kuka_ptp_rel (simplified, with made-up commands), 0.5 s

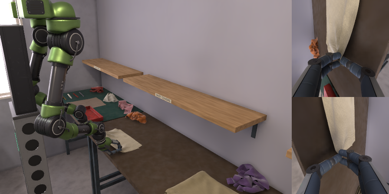R joints -30 -29 98 -8 -58 34, 356 -140 813, 80 0 -59, 59 0 80, 0, tips 0 -5 141, 12 4 144, -12 4 143. L joints -28 -29 99 -8 -58 32, 356 148 813, 80 0 -59, -59 0 -80, 0, tips 0 7 143, 12 -7 145, -12 -7 144. Torso joints 762. Base. Camera -201 -1285 1607, 52 79 -33, 83 -55 0

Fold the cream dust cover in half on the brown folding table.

R: PTP_REL {A1 -0.12, A2 -0.06, A3 -0.13, A4 -0.05, A5 0.18, A6 0.17}
L: PTP_REL {A1 -0.34, A2 -0.11, A3 -0.03, A4 -0.10, A5 0.10, A6 0.40}
L: GRIP(0.1)
